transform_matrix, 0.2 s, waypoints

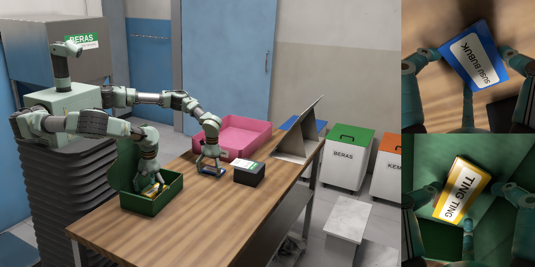R 438 31 885, 0 0 -100, -100 9 0, 81, tips 0 -51 147, 41 24 146, -41 24 146. L 580 327 866, 0 0 -100, 1 100 0, 91, tips 0 58 147, 45 -26 147, -43 -25 147. Base. Camera 1236 -998 1664, -44 81 -38, 88 48 1
right matrix: -0.089 -0.996 -0.004 0.438 -0.996 0.089 0.002 0.031 -0.002 0.004 -1.000 0.885; gripper: 0.081; thumb: 0.000 -0.051 0.147; index: 0.041 0.024 0.146; middle: -0.041 0.024 0.146
left matrix: -1.000 0.014 0.000 0.580 0.014 1.000 0.001 0.327 0.000 0.001 -1.000 0.866; gripper: 0.091; thumb: 0.000 0.058 0.147; index: 0.045 -0.026 0.147; middle: -0.043 -0.025 0.147
base: 0.000 0.000 0.000

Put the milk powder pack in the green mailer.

right gripper: 0.091; thumb: 0.000 -0.054 0.147; index: 0.047 0.027 0.146; middle: -0.047 0.027 0.146
left gripper: 0.067; thumb: 0.000 0.046 0.147; index: 0.033 -0.019 0.146; middle: -0.032 -0.018 0.145
